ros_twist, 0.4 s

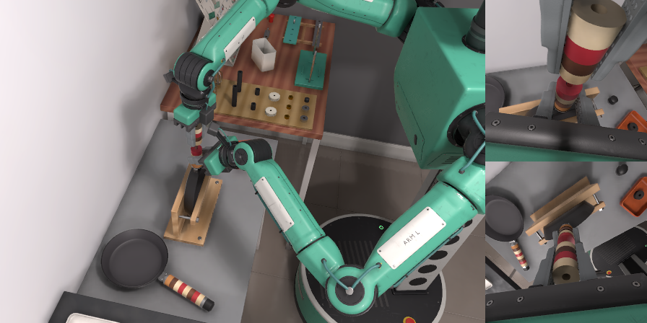R 691 15 318, 0 0 -100, -59 -80 0, 27. L 690 15 247, 66 -49 -57, -60 -80 1, 27. Base. Camera 660 837 1145, -8 -66 -74, -100 5 6

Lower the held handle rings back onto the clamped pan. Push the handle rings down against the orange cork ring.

right_twist: {linear: {x: 0.000, y: -0.002, z: -0.020}, angular: {x: 0.00, y: 0.00, z: 0.00}}
right_gripper: {position: 0.018}
left_twist: {linear: {x: 0.000, y: 0.000, z: 0.000}, angular: {x: 0.00, y: 0.00, z: 0.00}}
left_gripper: {position: 0.018}
cmd_vel: {linear: {x: 0.000, y: 0.000}, angular: {z: 0.000}}
